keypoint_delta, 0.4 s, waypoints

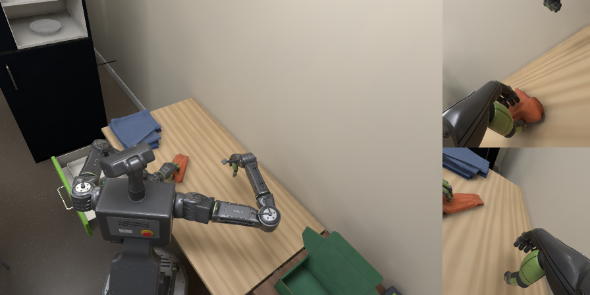R 234 1227 1021, 0 100 -1, -15 1 99, 57, tips 15 10 125, 21 83 125, 4 83 125, -12 84 121, -27 86 109. L -74 1359 1060, 23 88 42, -42 48 -77, 38, tips 15 -20 125, 21 -73 125, 4 -73 125, -12 -73 121, -27 -75 109. Base. Camera 2217, 10 72 69, 99 -14 0

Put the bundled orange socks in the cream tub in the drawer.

R500500500499500505501500496t500499500m500500500r500500500l500500500 L501487499485511475504494513t500517500i500483500m500483500r500482500l500485500
